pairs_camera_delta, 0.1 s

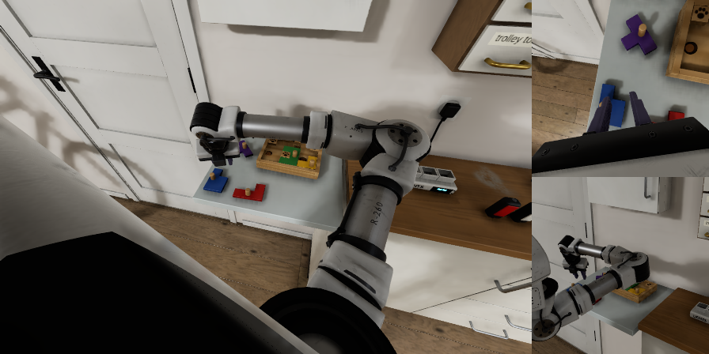R -135 -49 636, -6 30 95, 99 -11 10, 32. Camera 521, 0 -67 -75

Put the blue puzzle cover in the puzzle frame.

position x=-37 y=+16 z=+2 rotation rx=+0.3 ry=-2.2 rz=-2.1
